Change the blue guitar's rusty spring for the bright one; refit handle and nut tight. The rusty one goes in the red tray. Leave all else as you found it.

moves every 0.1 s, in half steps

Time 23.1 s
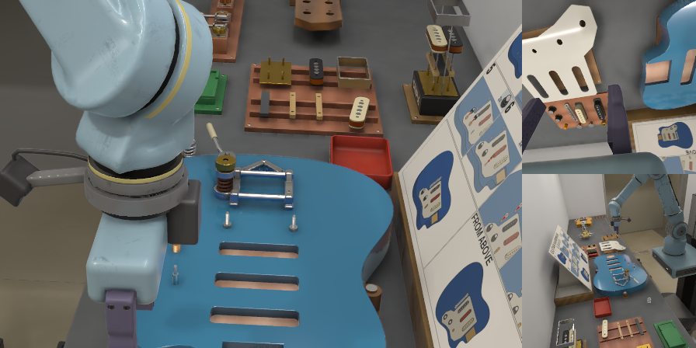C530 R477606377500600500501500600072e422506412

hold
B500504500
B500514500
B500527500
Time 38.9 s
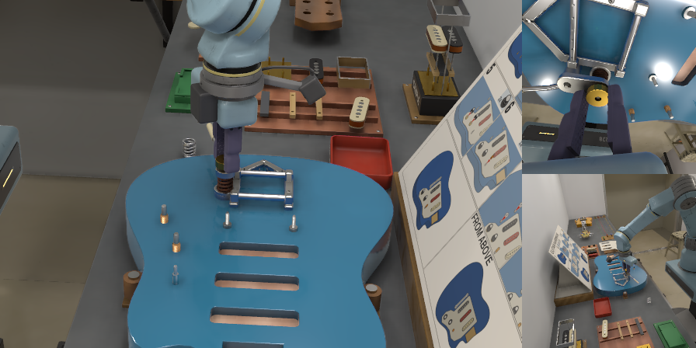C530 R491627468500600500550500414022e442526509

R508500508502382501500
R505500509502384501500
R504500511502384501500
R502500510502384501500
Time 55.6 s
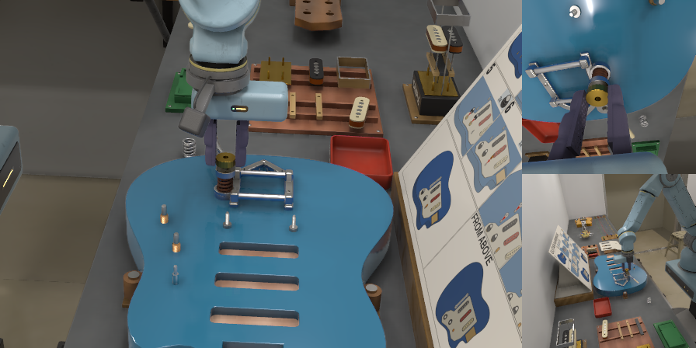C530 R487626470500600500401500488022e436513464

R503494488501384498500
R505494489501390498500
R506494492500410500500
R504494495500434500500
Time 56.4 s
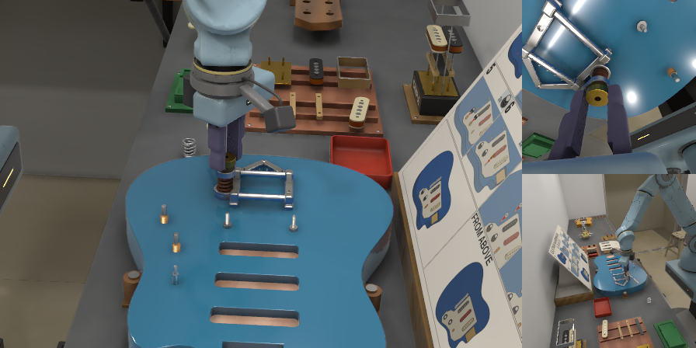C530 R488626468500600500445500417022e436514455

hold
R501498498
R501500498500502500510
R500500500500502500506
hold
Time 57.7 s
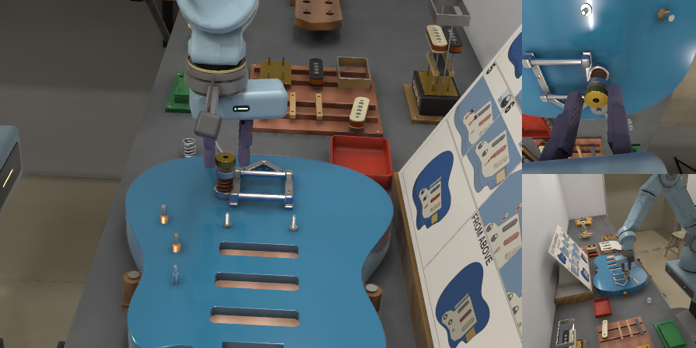C530 R487626470500600500400500493028e436513463

R500500515498616499500
R503500512498614499500
R506500511500614500500
R509500510499616502500
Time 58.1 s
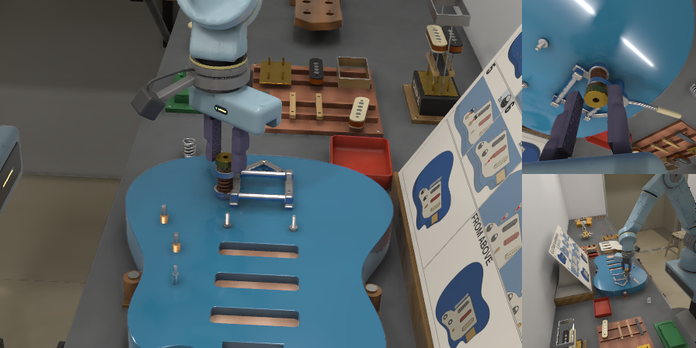C530 R487626472500600500431500572028e436512471

R511500509499614502500
R515500506498612499500e506508546
R513500501498614499500e508508547
R513500501499614502500e508510543
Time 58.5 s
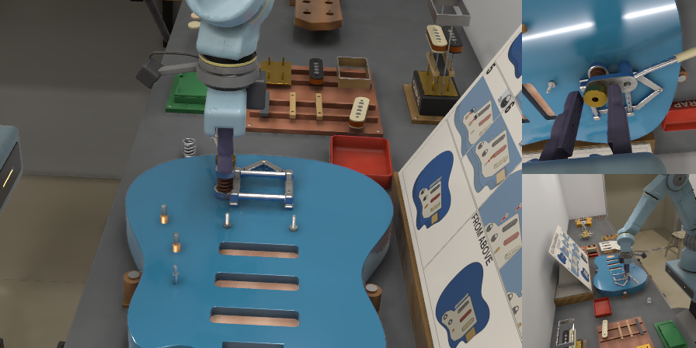C530 R490626473500600500511500599028e437514481

R512500497500614500500e509512539
R513500495500614500500
R510500491500614500500
R509502489499614502500
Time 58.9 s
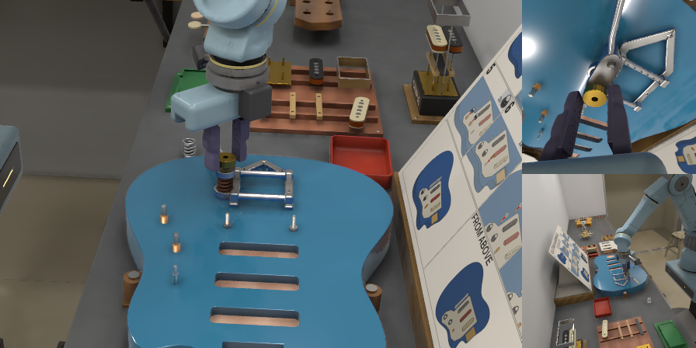C530 R493626472500600500583500556028e439516489

R505500489499612502500
R503500488500612500500
R498500488498592499500
R497500492498564499485
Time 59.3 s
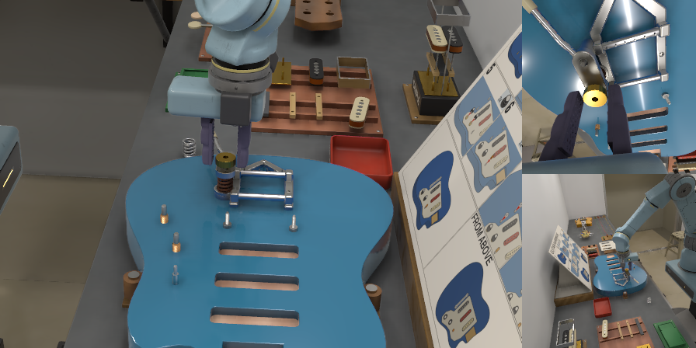C530 R493626469500600500599500485028e440520497

R496500498500534500500
R498500499
hold
hold
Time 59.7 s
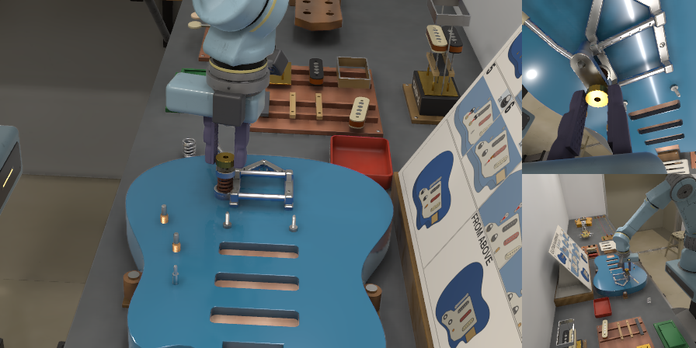C530 R493626469500600500597500476022e440520499

R501500498500500500500
hold
hold
R501498503500474500500
R502496505500446500500
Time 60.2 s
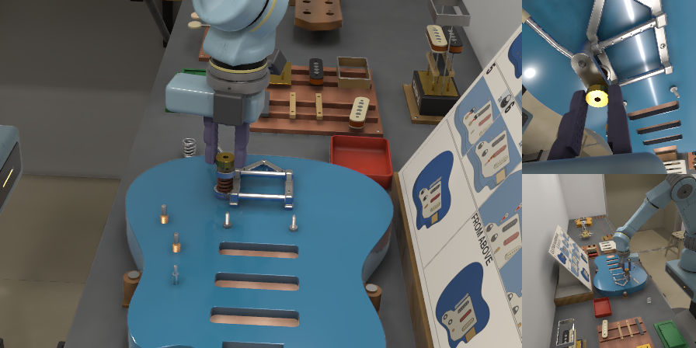C530 R493626470500600500598500483022e440520498

R501496507500418500500
R499494508500396500500
R496494509502386501500
R494492508502386501500
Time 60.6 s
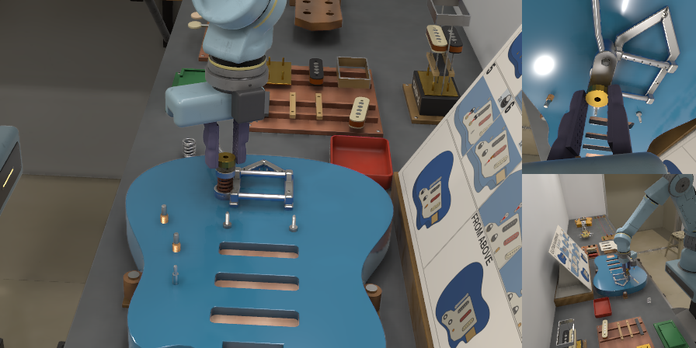C530 R492626472500600500585500552022e439517490

R493492506500386500500
R491492505500386500500
R490492502500386500500e489488469
R491492501501386498500e489490471
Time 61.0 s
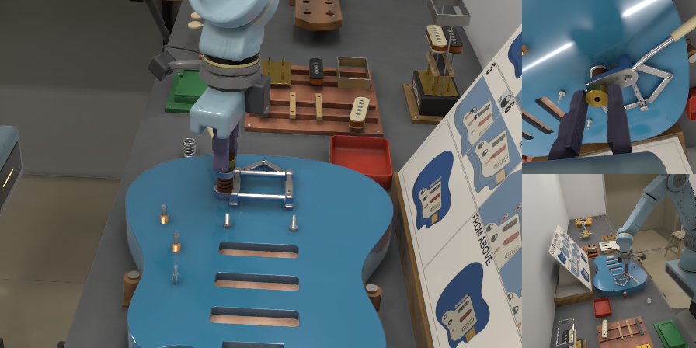C530 R490626473500600500515500599022e437514482

R490492498501384498500
R491492496501384498500
R492492492501386498500
R493492491501384498500
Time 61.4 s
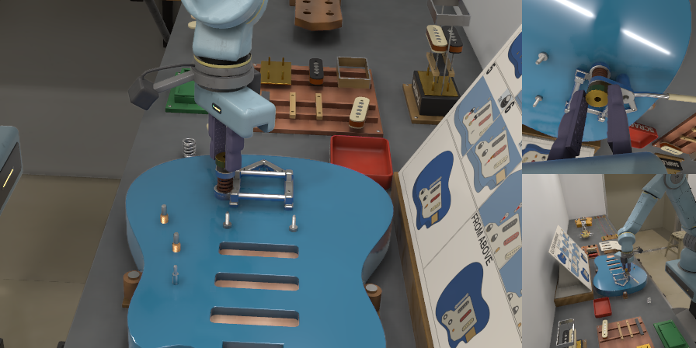C530 R488626472500600500434500575022e436513474

R496492489501386498500
R498492490501386498500
R500494489501386498500
R502494490501386498500
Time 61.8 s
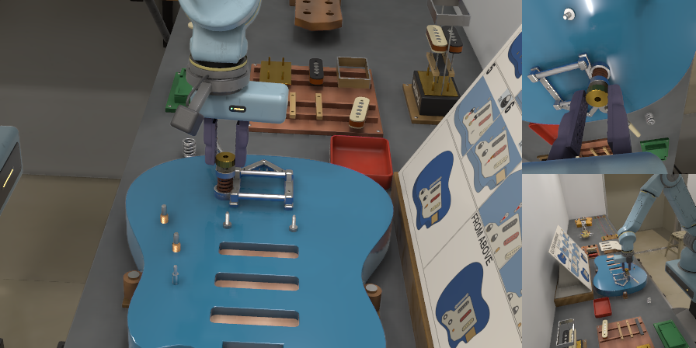C530 R487626470500600500400500497022e436513465

R505492489501388498500
R507492490501388498500
R506492492501408498500
R504492495503436499500
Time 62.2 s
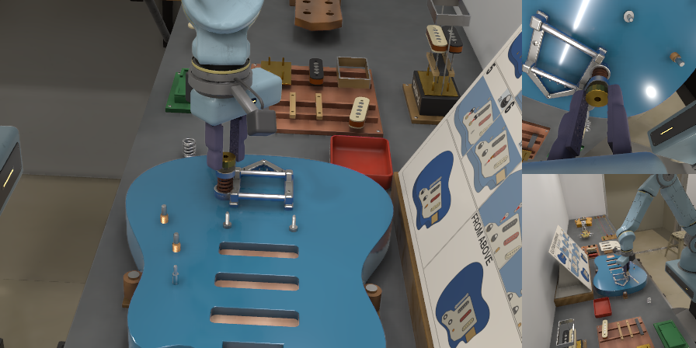C530 R488626468500600500432500427022e436514457

R503492497502466501500
hold
R500494500501500498500
hold
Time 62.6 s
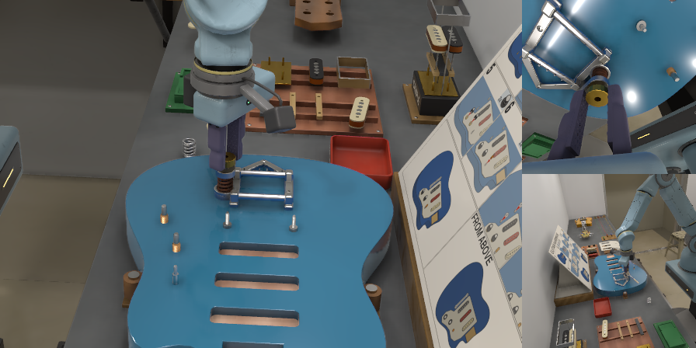C530 R488626468500600500445500417022e436514455

hold
R500496500
R500498500500500500510
R500500500500500500506
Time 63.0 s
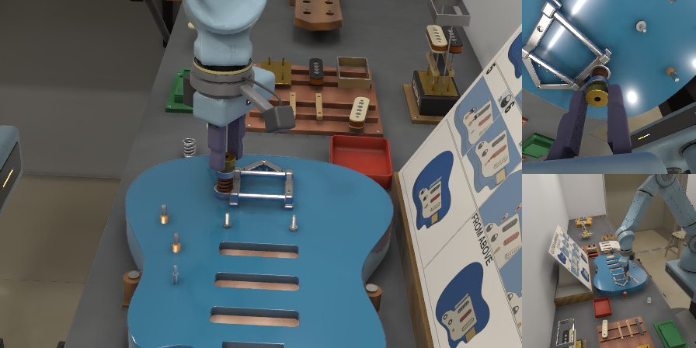C530 R488626467500600500444500417027e436514455

R500500500
hold
R499500502500504500500
R496500500500526500500
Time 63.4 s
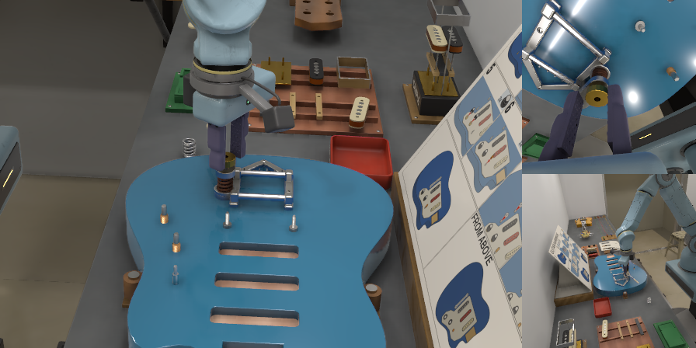C530 R488626467500600500441500419028e436514455

R493500501500552500500
R491500505500580500500e497492533
R493500510500602500500e497492542
R496500514500612500500
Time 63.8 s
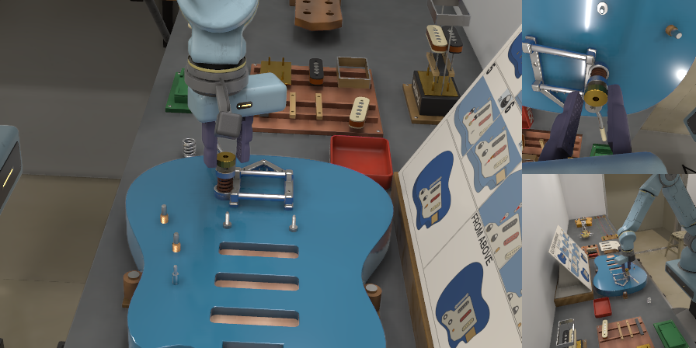C530 R487626469500600500404500471028e435513462

R499500513499616502500
R501500513497614501500
R503500514498614499500
R506500511498616499500
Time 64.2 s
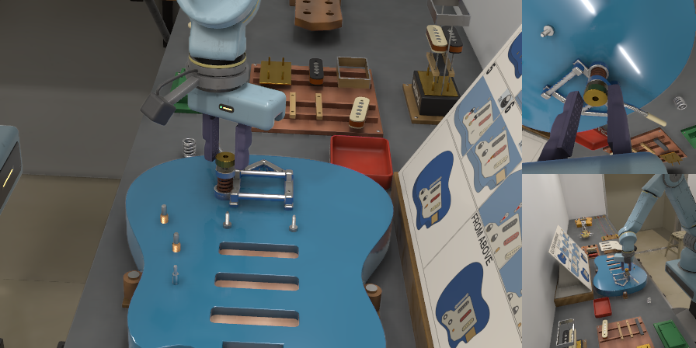C530 R487626472500600500417500556028e435512470

R509500508499614502500
R511500509500612500500
R513500506500614500500
R512500503499614502500
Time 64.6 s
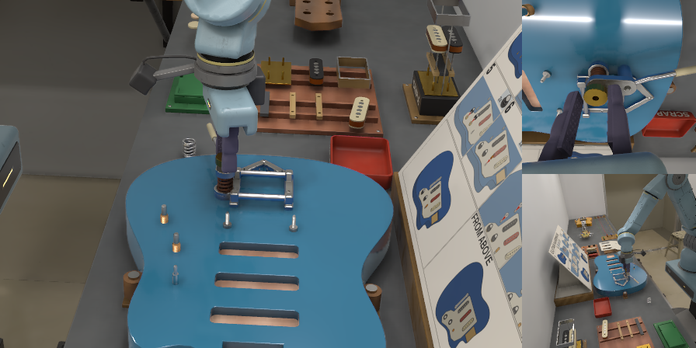C530 R490626473500600500488500599028e436513478

R513502499499614502500
R514500497498614499500e508512547
R511500494498616499500
R509500493500614500500
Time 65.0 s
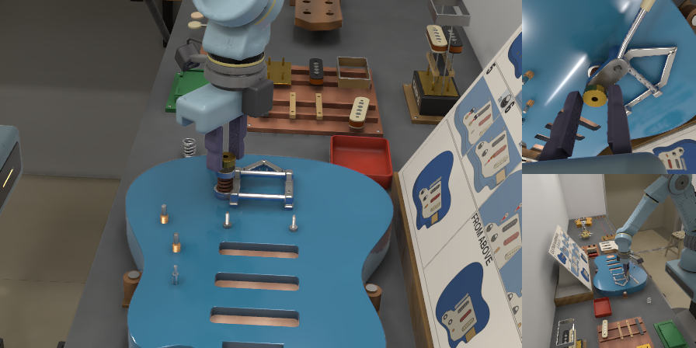C530 R492626473500600500569500573028e438516488

R509500489500614500500
R506500487499614502500
R502500490500610500500
R498500490500590500500
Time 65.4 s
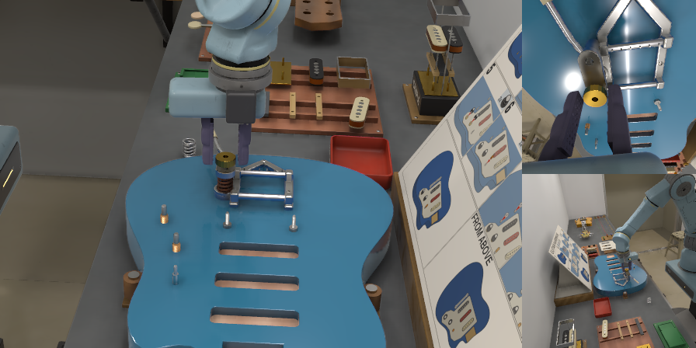C530 R493626470500600500600500498028e440519496

R497500492500564500485
R497502497500536500500
hold
R500500500
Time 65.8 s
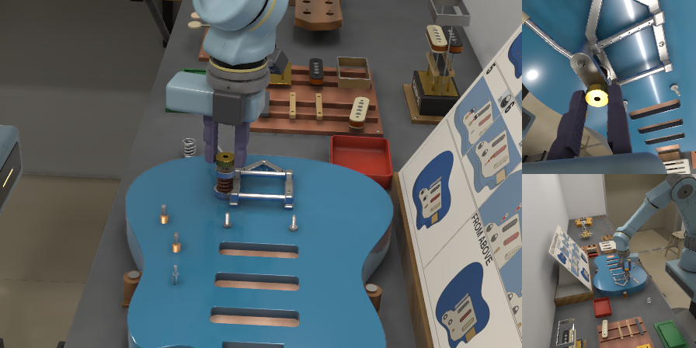C530 R493626469500600500597500475023e440520499

hold
hold
hold
hold
R501500503500476500500
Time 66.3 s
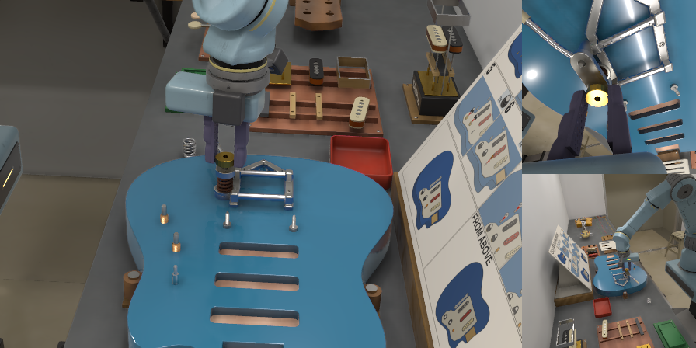C530 R493626469500600500598500478022e440520499

R502498505500446500500
R501498507500418500500
R498496510500398500500
R496496509500388500500
